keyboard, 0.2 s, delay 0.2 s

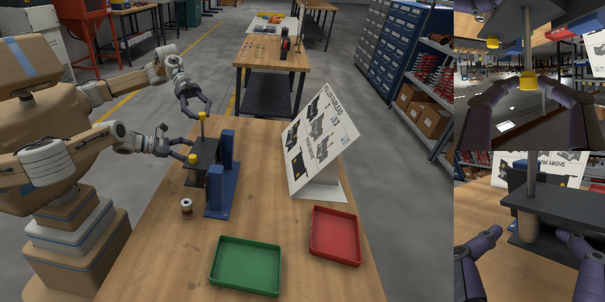R -99 524 743, 93 28 22, 23 1 -97, 72, tips 0 -44 146, 0 44 147. L -73 385 753, 47 41 -78, 86 0 52, 19, tips 0 17 145, 0 -18 146. Base. Camera 627, 1 57 82, 100 -3 0

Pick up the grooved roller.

R> a15 s42 e1 L> d1 f3 x15
